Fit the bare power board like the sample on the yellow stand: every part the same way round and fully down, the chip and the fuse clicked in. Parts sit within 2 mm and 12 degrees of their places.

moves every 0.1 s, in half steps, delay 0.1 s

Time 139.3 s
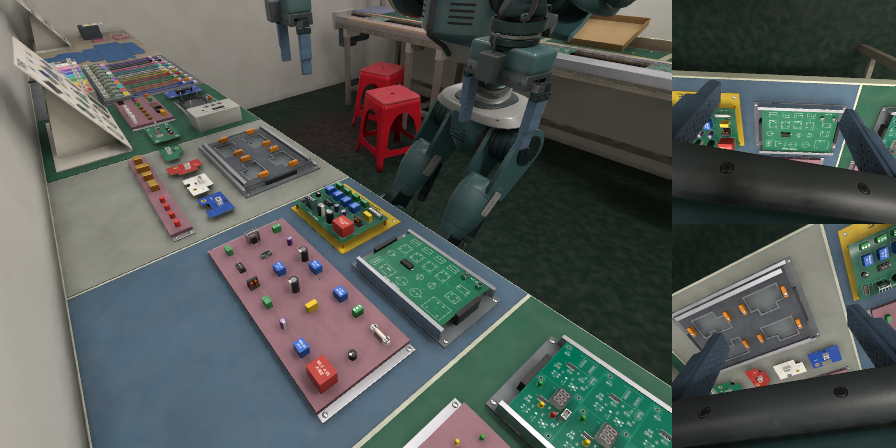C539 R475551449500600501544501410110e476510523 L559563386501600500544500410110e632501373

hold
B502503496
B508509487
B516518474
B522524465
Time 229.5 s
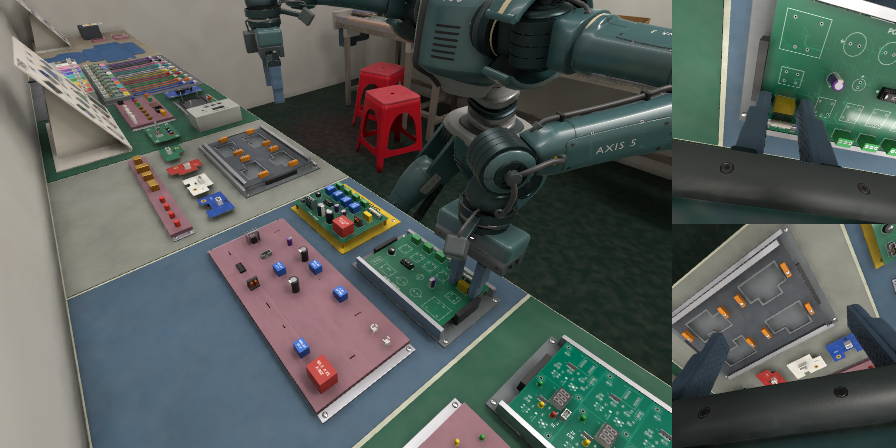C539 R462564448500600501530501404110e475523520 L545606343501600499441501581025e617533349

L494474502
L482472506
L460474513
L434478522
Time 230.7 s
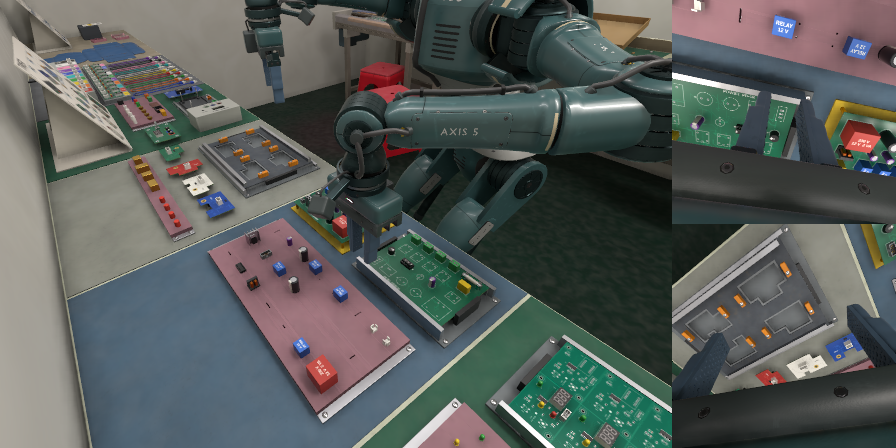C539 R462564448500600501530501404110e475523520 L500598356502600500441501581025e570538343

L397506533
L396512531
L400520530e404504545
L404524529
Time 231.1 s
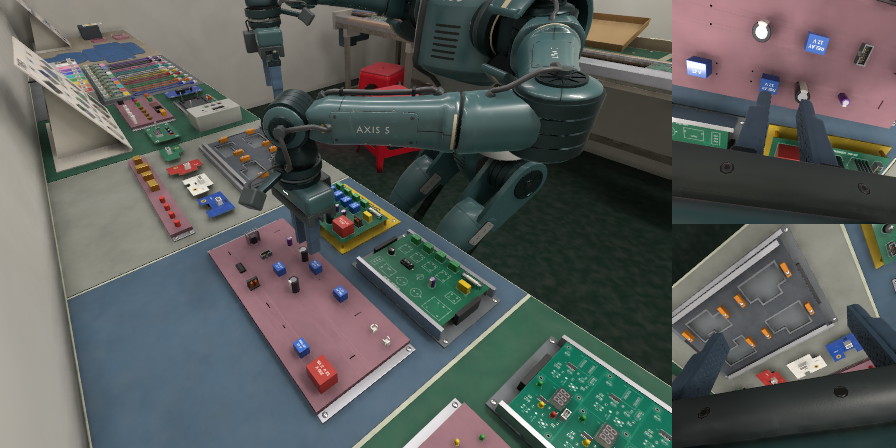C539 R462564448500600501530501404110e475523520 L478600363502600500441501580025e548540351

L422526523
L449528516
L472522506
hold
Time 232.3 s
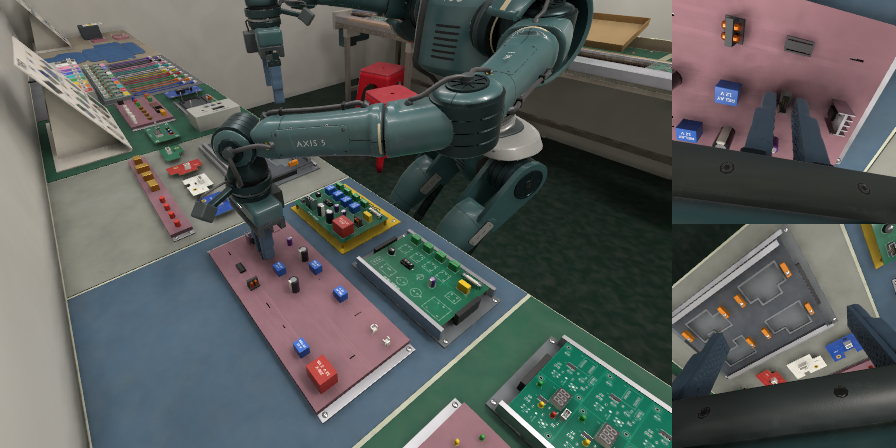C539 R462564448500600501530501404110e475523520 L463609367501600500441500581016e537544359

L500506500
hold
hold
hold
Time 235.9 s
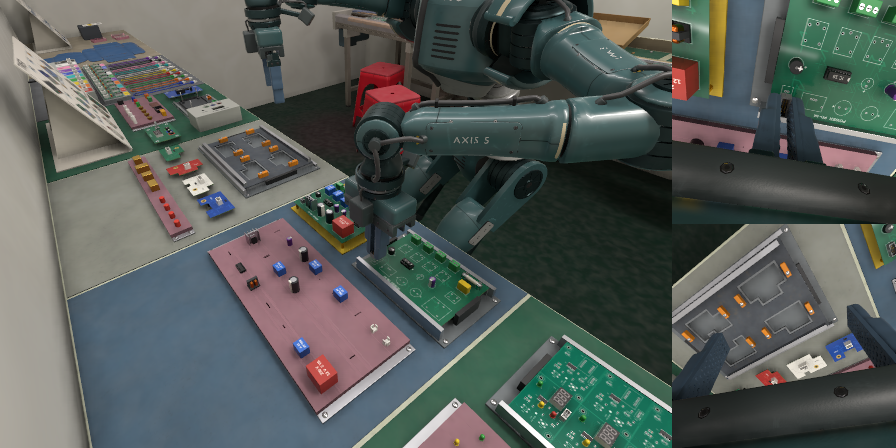C539 R462564448500600501530501404110e475523520 L512605361501600500559499420008e584540342

hold
hold
L500502500501500502500
L502504499
L502506499
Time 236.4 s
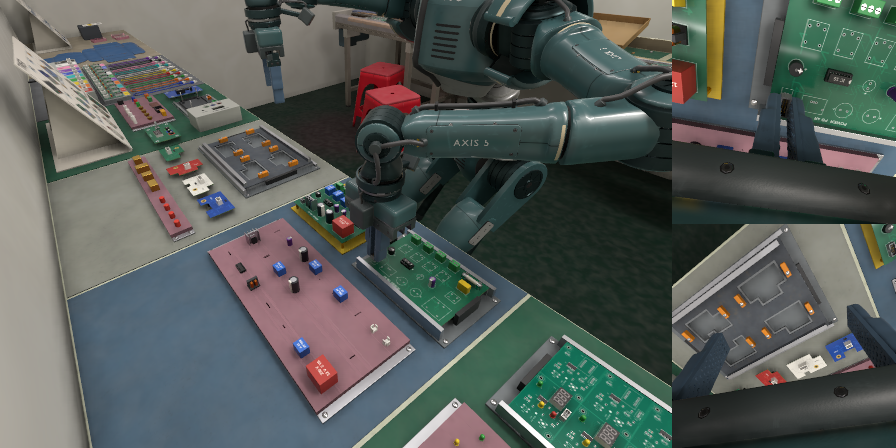C539 R462564448500600501530501404110e475523520 L512605361500600500559500420008e585540342

L500508500
L500508500
L500506500e497496500
L500504500e502494499
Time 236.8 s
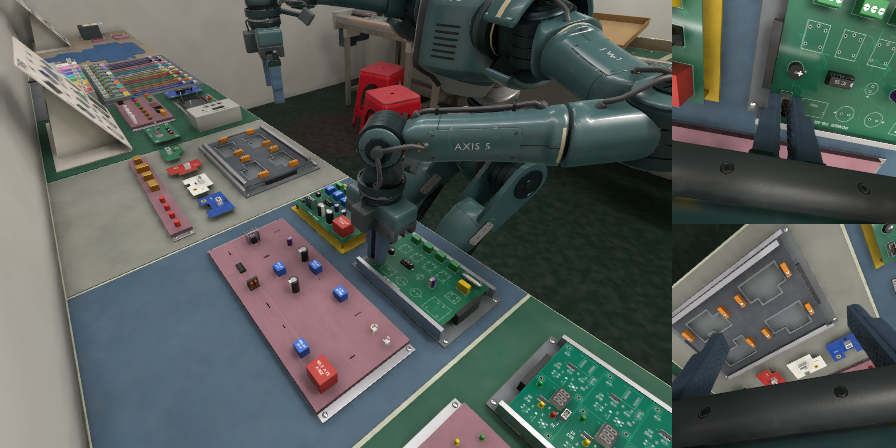C539 R462564448500600501530501404110e475523520 L513607360500600500559500419008e584540342

Le502494499
hold
hold
L500500500500500500510
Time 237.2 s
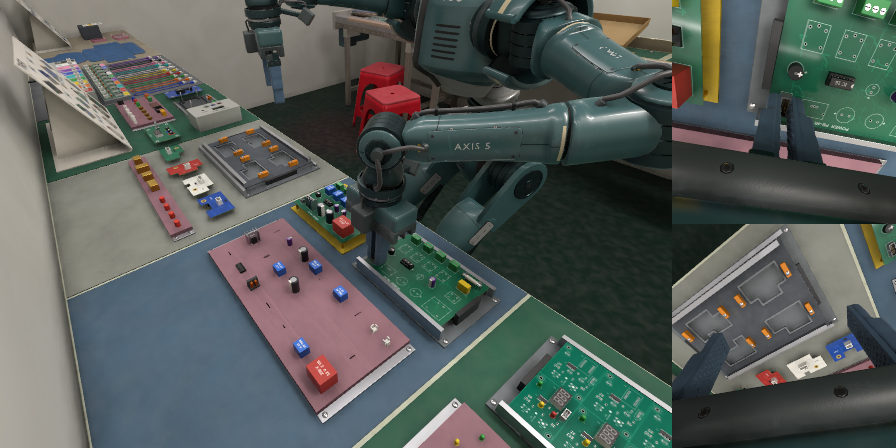C539 R462564448500600501530501404110e475523520 L512607360500600500559500419008e584539342

L500500500500500500509
hold
hold
hold
L500488500
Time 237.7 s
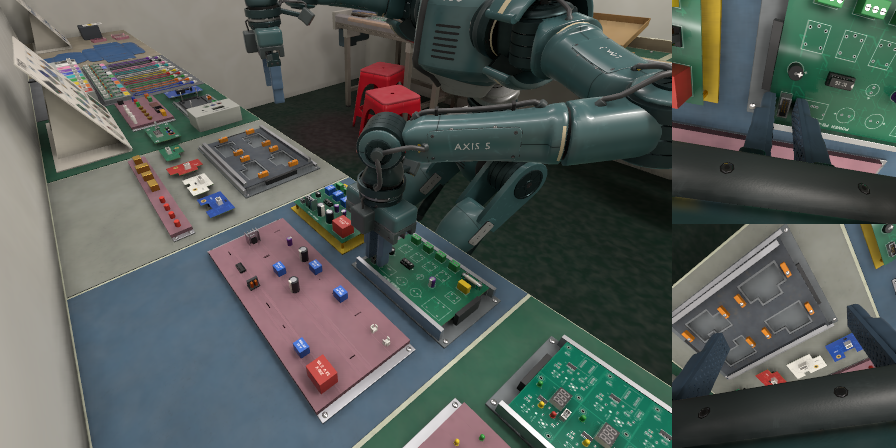C539 R462564448500600501530501404110e475523520 L513607360500600500559500419017e584539342

L498476501500502500500
L490470503500512500500
L479472508500526500500
L456476518500550500500
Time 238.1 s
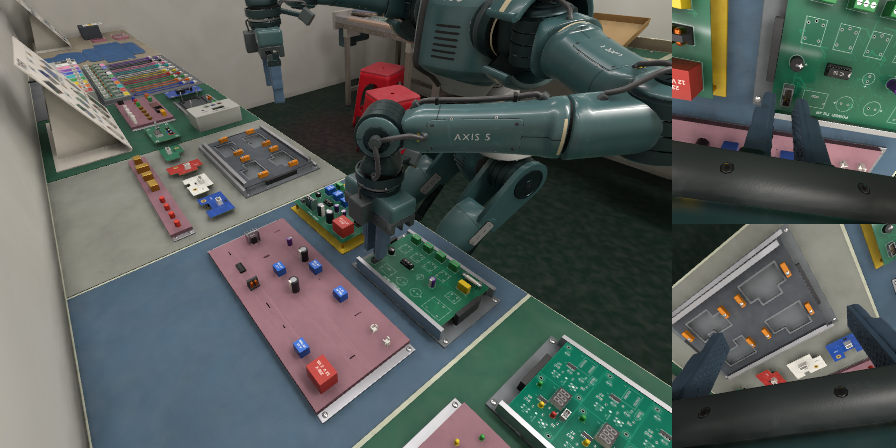C539 R462564448500600501530501404110e475523520 L510602361500600500552500414017e583538342

L436480525500572500500
L422488529500588500500
L416496531500598500500
L412502533498600501500
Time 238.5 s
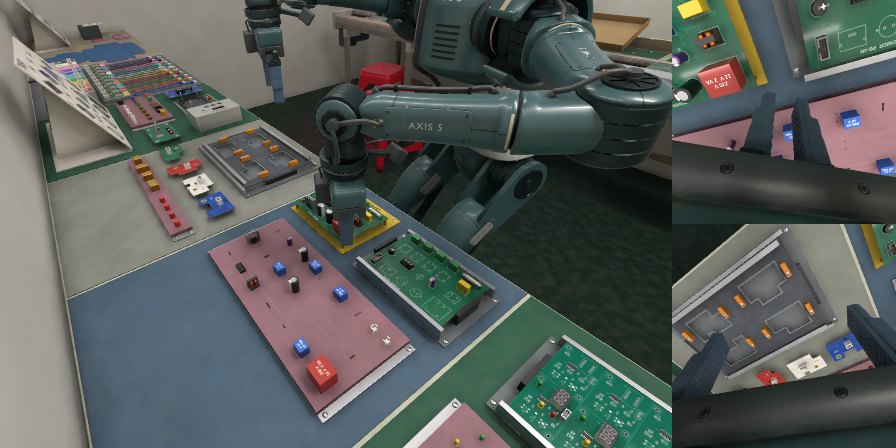C539 R462564448500600501530501404110e475523520 L495599367500600501493501400017e566540344

L415506534498600501500e414502529
L421512532498594501500e420502533
L428518527500584503500e434506532
L447522520501562502500e452508526
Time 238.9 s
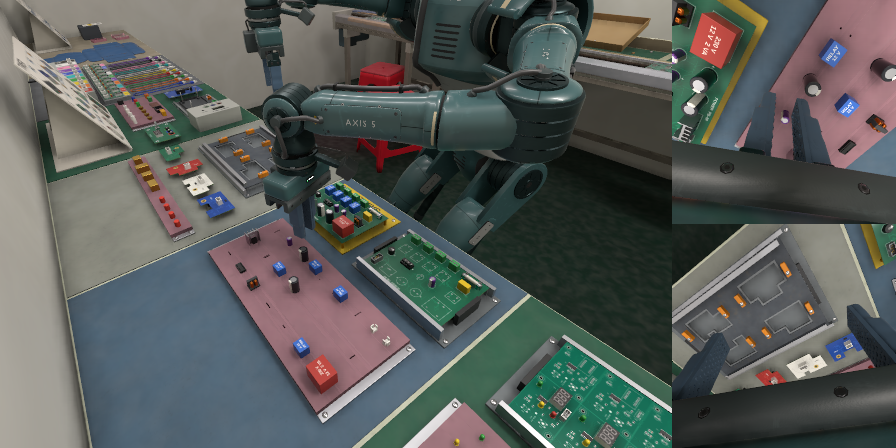C539 R462564448500600501530501404110e475523520 L478602373500600501432501427017e549541350

L468522511500538500500
L486514505498518501500
hold
L500500500
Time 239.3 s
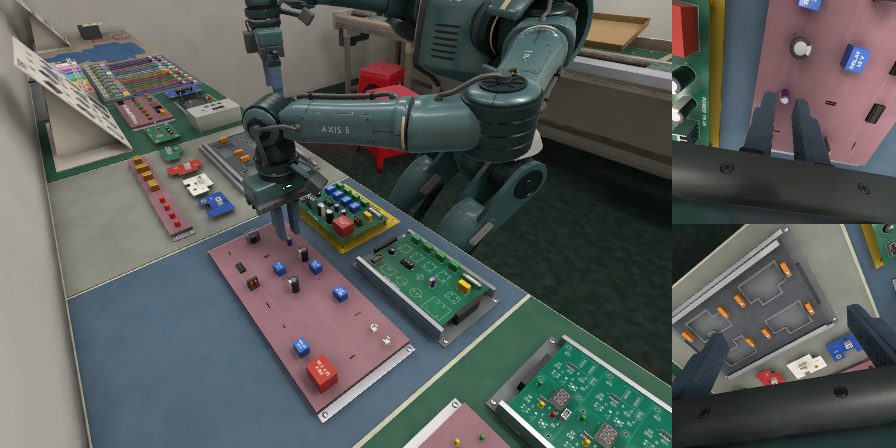C539 R462564448500600501530501404110e475523520 L473605375500600500420500441017e545542353

L499500498500500500500
hold
hold
L500508500
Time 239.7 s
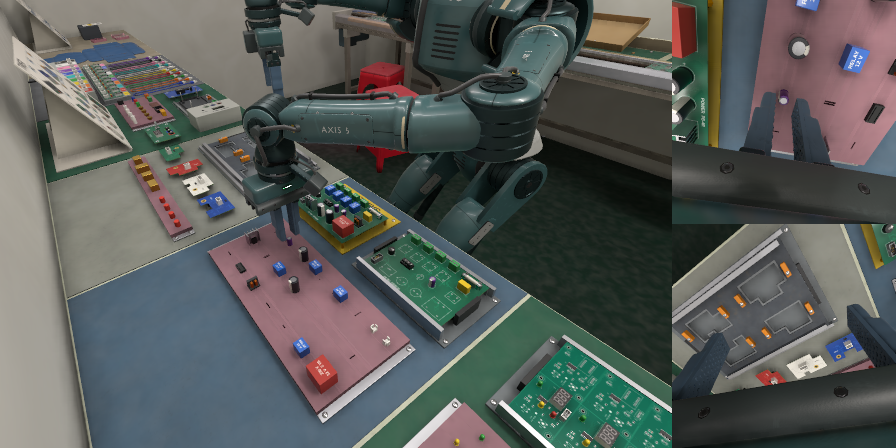C539 R462564448500600501530501404110e475523520 L473605375500600500420500441017e545542353

L500516500502500499500
L500518500
L500512500
L500508500
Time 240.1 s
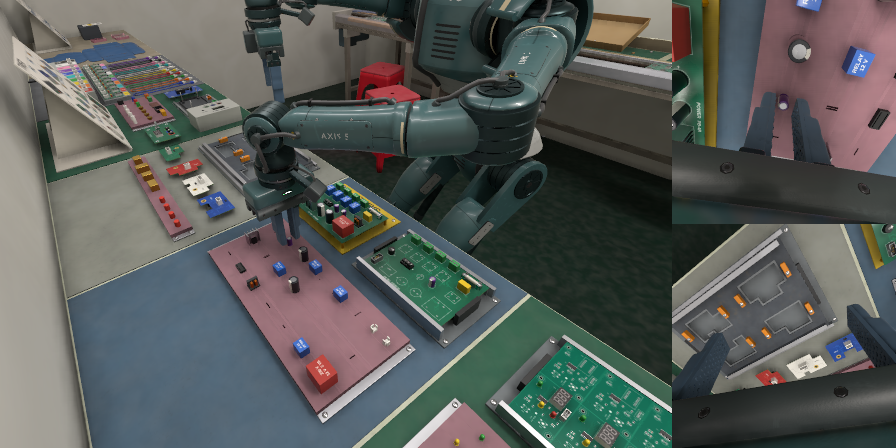C539 R462564448500600501530501404110e475523520 L473608375501600501420501441017e545543353

L500506500
hold
hold
hold
L500500500500500500489
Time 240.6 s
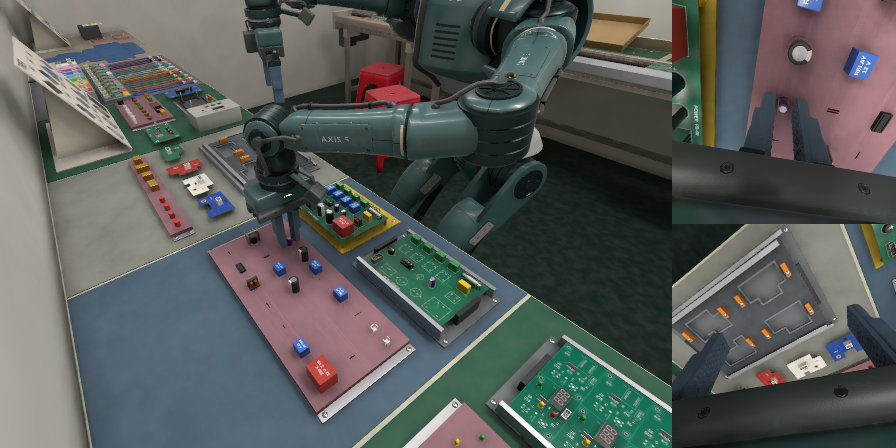C539 R462564448500600501530501404110e475523520 L473609375501600501420501441017e544544353

hold
hold
hold
L500492500
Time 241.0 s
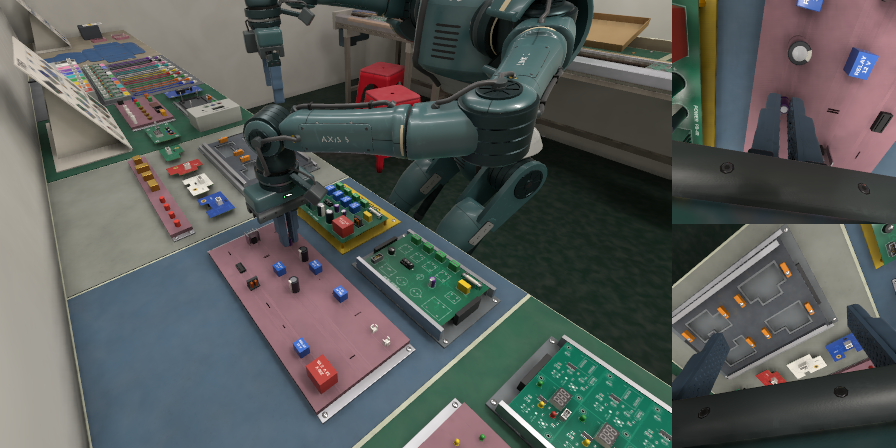C539 R462564448500600501530501404110e475523520 L473609375501600501420501441009e544544353

L500480500500500500496
L506472498
L516470495
L536470485
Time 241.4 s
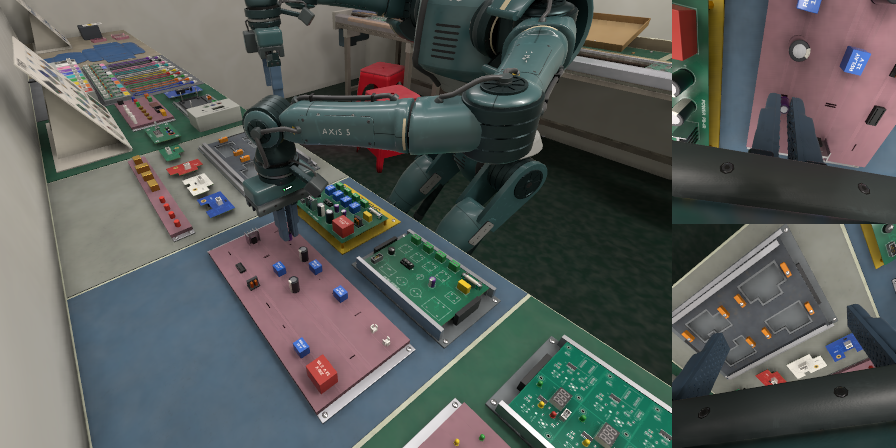C539 R462564448500600501530501404110e475523520 L475604374501600501420501441009e546542352

L558472474
L575478466
L585488461
L590496460
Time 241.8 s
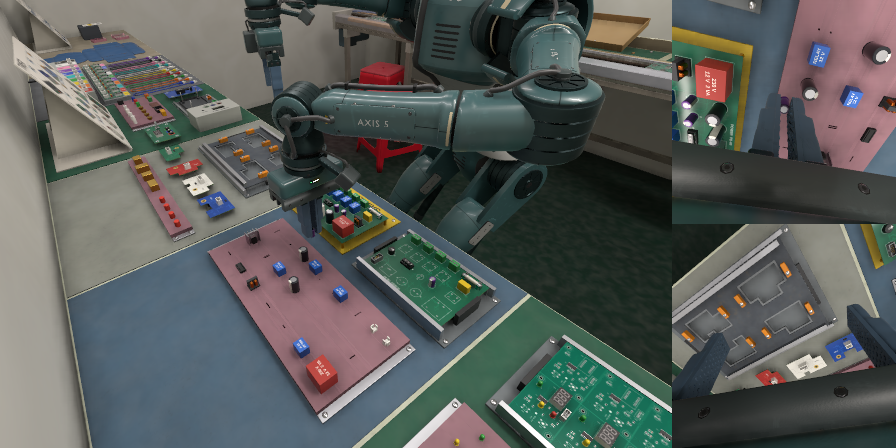C539 R462564448500600501530501404110e475523520 L489599368500600501420501441009e561540345

L591498459
L590498460500500500500
L591500459
L590502460
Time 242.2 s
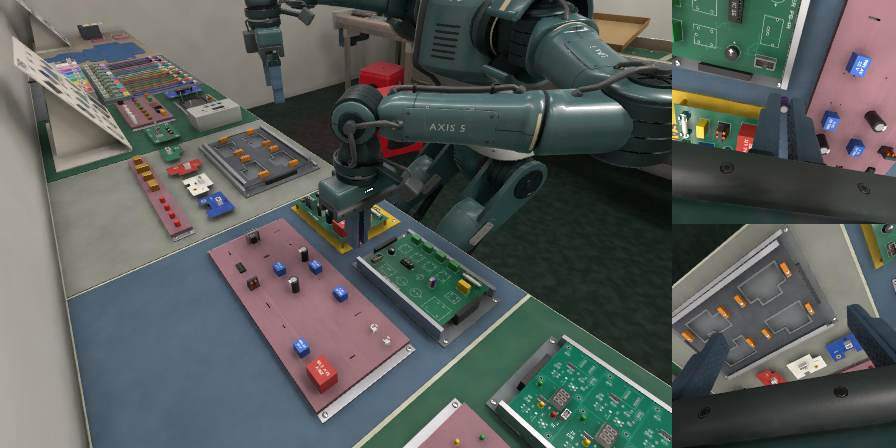C539 R462564448500600501530501404110e475523520 L509598359500600501420501441009e582538342

L590500460
L581502464
L567504469
L544510479
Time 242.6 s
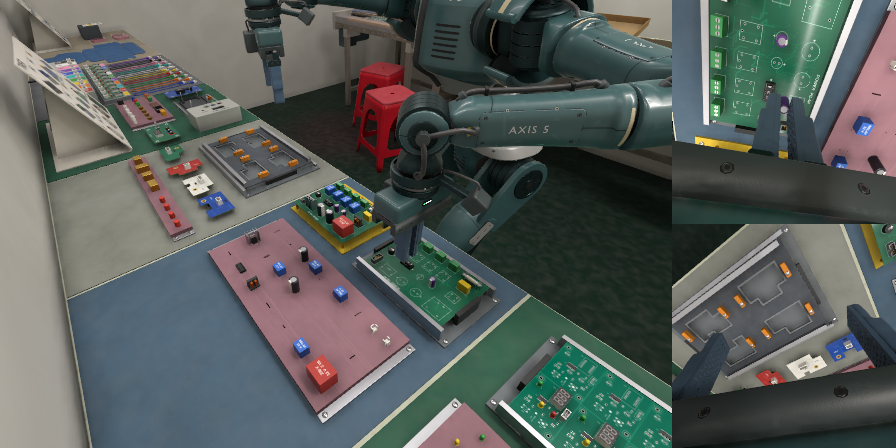C539 R463564448500600501530501404110e475523520 L526599352500600501420501441009e600535343

L524516489
L509522496
L502524499
L500518500
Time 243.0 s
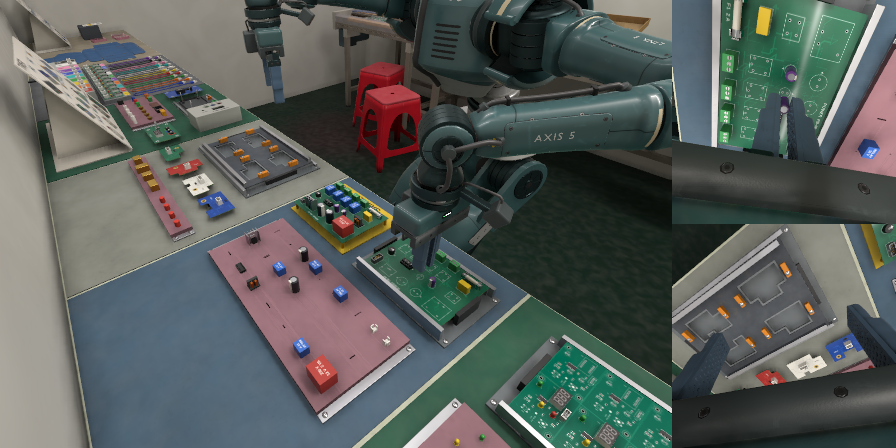C539 R462564448500600501530501404110e475523520 L530603351501600501420501441009e603535344

hold
hold
hold
L499502498501500502500
L499504498503500500500
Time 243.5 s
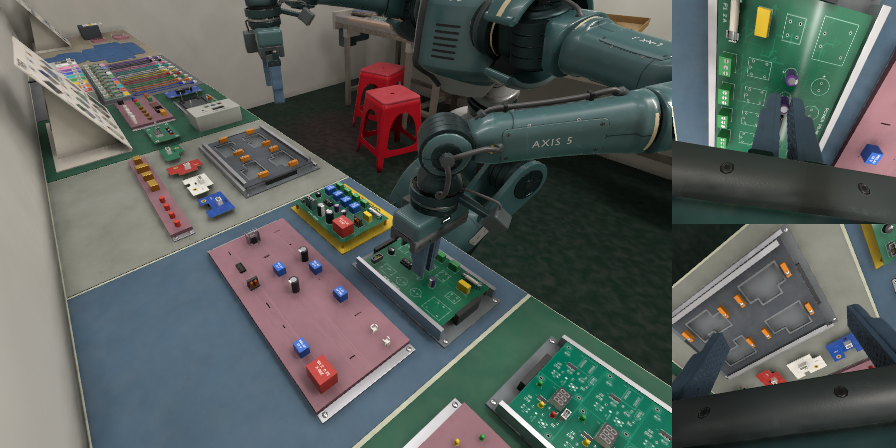C539 R462564448500600501530501404110e475523520 L529604351500600501420501441009e603535344

L500506500
L498506501
L500508500
L500508500
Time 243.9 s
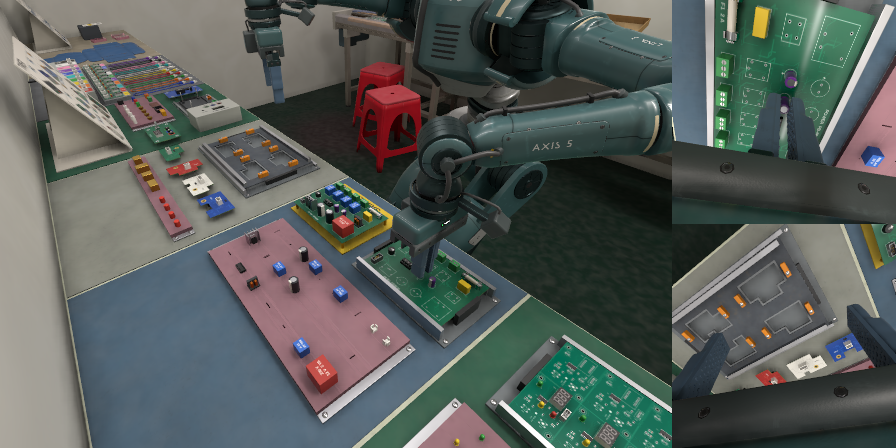C539 R462564448500600501530501404110e475523520 L529605351500600502420502441009e603535344

hold
hold
L500500500500500500516
hold
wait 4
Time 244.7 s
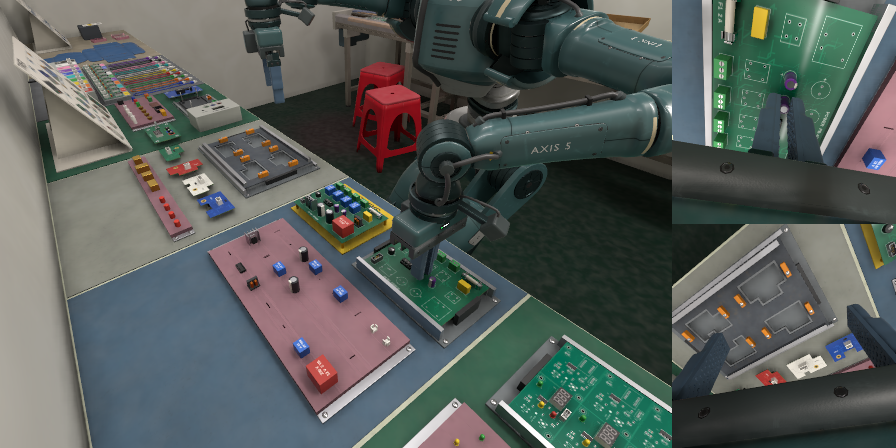C539 R462564448500600501530501404110e475523520 L529606351500600502420502441011e603535344

hold
hold
L500498500
L500488500
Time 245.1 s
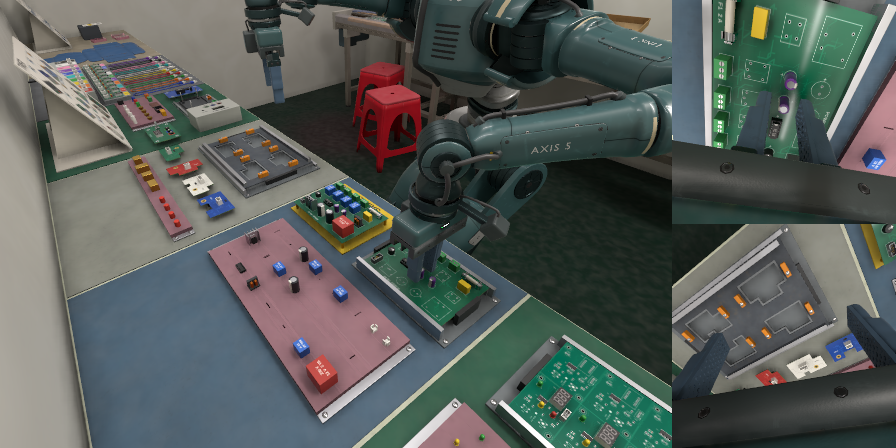C539 R462564448500600501530501404110e475523520 L529606351500600502420502441025e603535344

L498478501
L488474501
L473474500
L447478500
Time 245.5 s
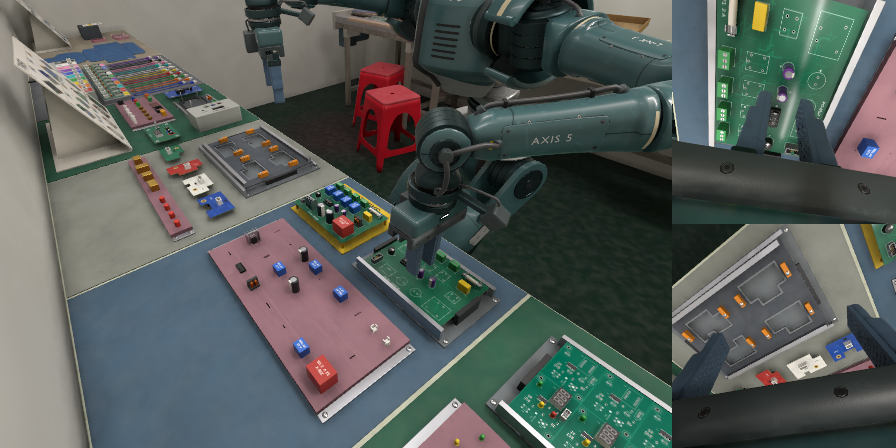C539 R463564448500600501530501404110e475523520 L527601351500600502420501441025e601535343

L424484499
L406490501e408508491
L398496501e400502497
L396498501498500501500e396504505
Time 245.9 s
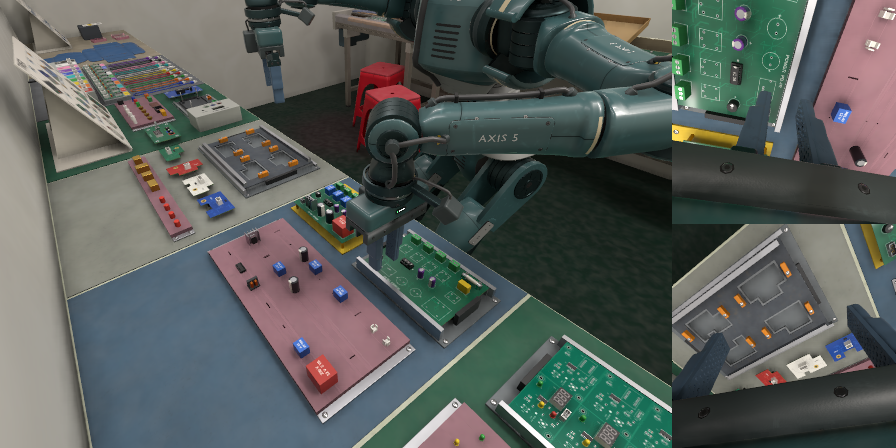C539 R462564448500600501530501404110e475523520 L508598350500600502420502441025e583537342

L397500500
L397500500
L397500500498500501500
L396504501
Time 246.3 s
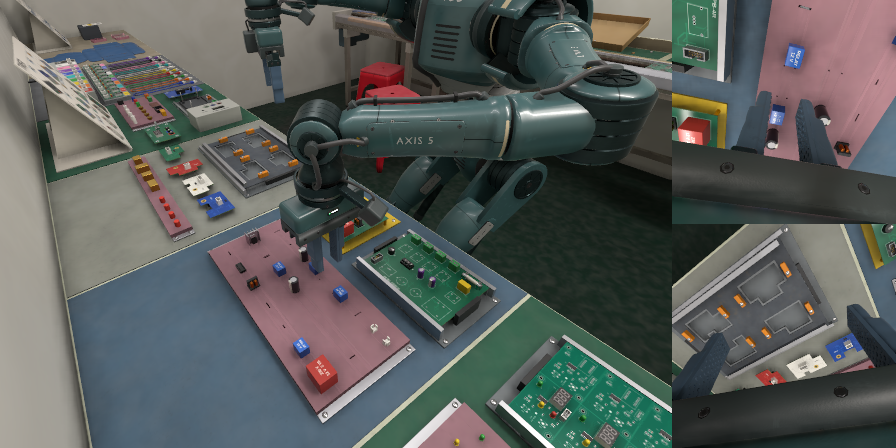C539 R462564448500600501530501404110e475523520 L486598350500600502420501441025e561539345

L398506501
L404514499498500501500
L414520499
L437524500
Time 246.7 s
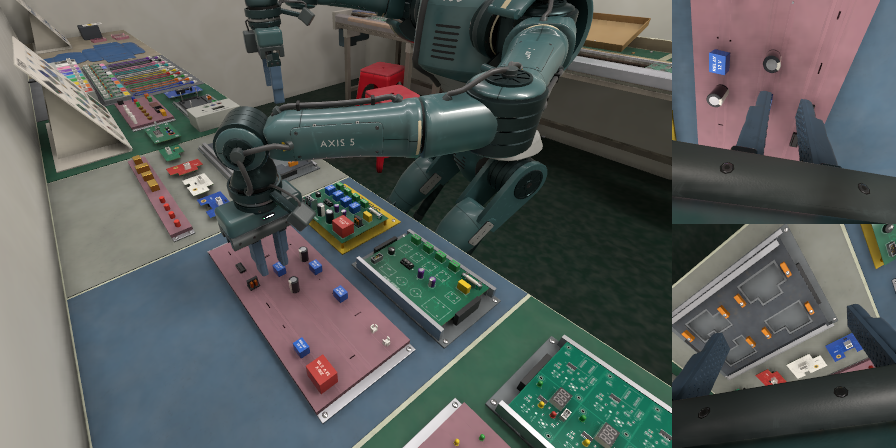C539 R462564448500600501530501404110e475523520 L466601350501600501420501441025e540541356

L462522499498500501500
L483514498
L494506499
hold
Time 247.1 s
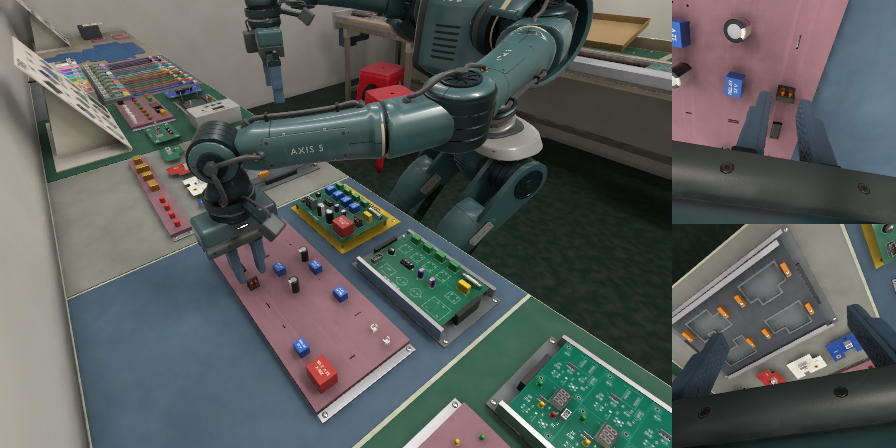C539 R462564448500600501530501404110e475523520 L461604350500600501420501441025e535542360

hold
L500508500
L500516500498500501500
L500518500
L499514498
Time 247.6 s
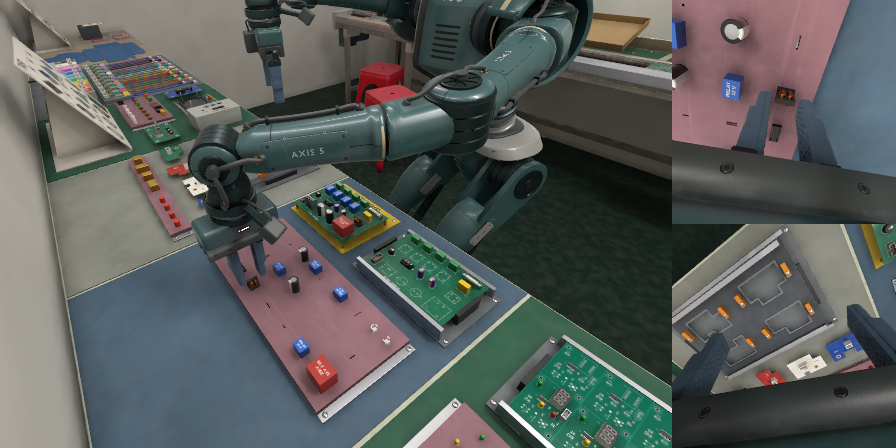C539 R462564448500600501530501404110e475523520 L461606350500600500419500441025e535543360

L500510500e498498501
L500506500
hold
hold
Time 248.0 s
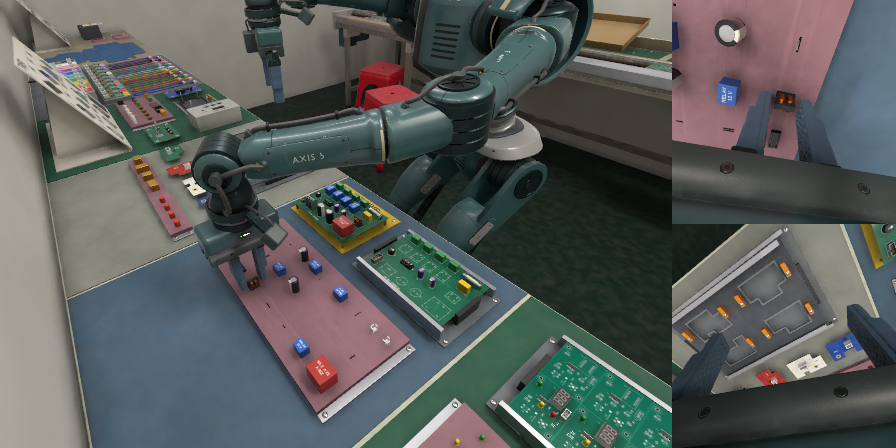C539 R462564448500600501530501404110e475523520 L461608350500600500420500441025e535543360

hold
L500500500500500500486
hold
hold
hold
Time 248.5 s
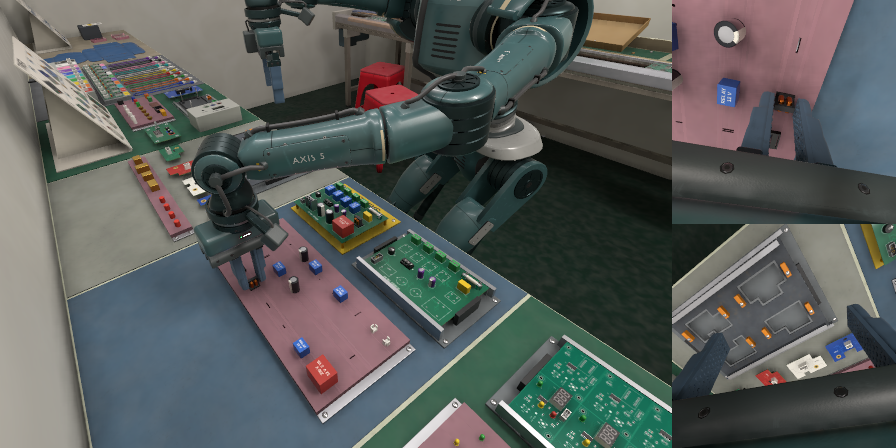C539 R462564448500600501530501404110e475523520 L461608350500600500420500441017e535543360

L500498500
L500486500
L503474500500498500490
L514466499500492500500
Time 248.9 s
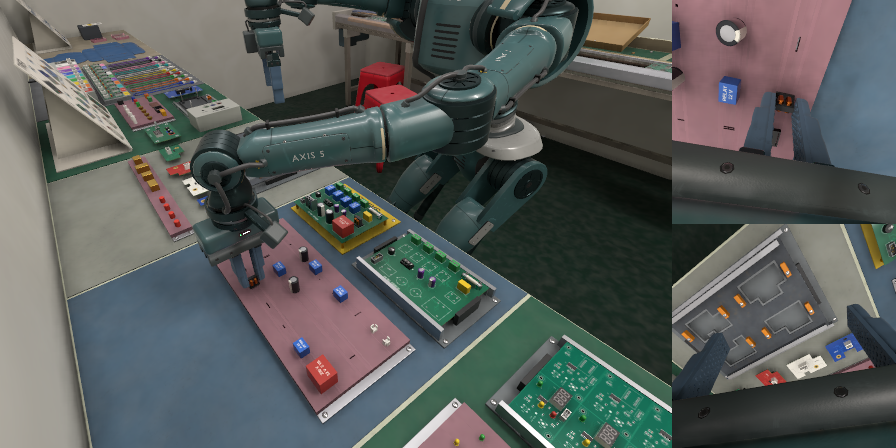C539 R462564448500600501530501404110e475523520 L461605350500600500420500440017e535542360

L529464496500484500500
L556466491500468500500
L580470487500454500500
L599474485502444499500e601484444
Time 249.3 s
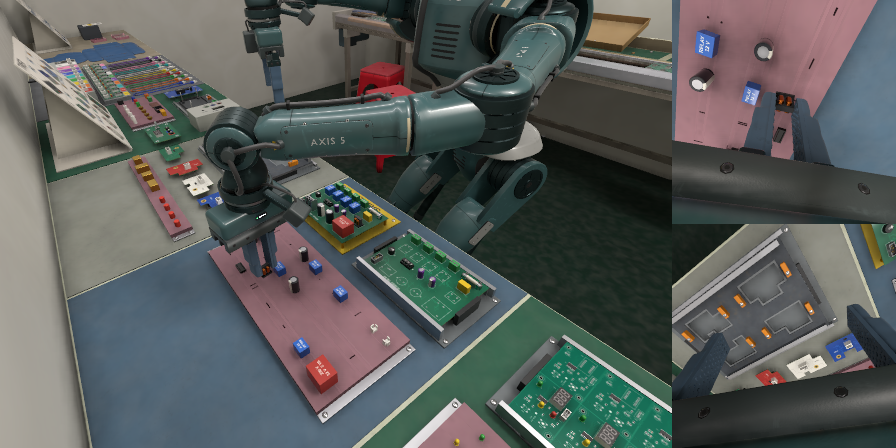C539 R462564448500600501530501404110e475523520 L471598348499600499435499424017e547540351

L608480484502440499500
L611490484502436499500
L611498484502436499500
L612502486502436499500
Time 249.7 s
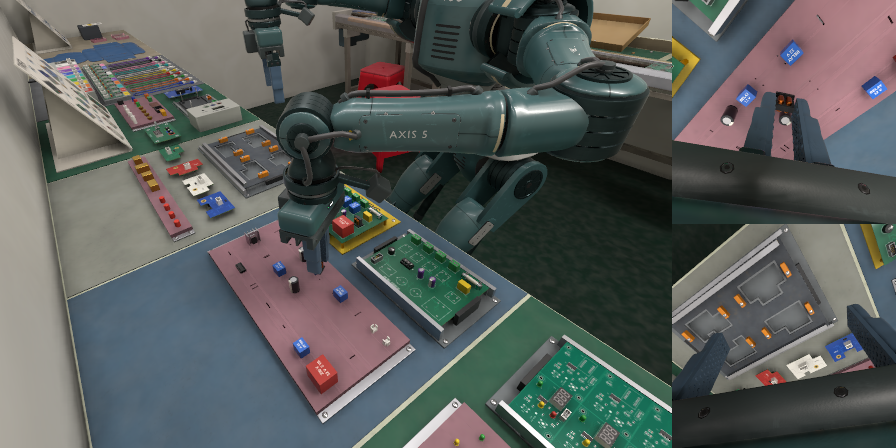C539 R462564448500600501530501404110e475523520 L494595345499600499474499403017e570538343

L611500484502436499500
L611500484502436499500
L612502483502436499500
L611502484502438499500
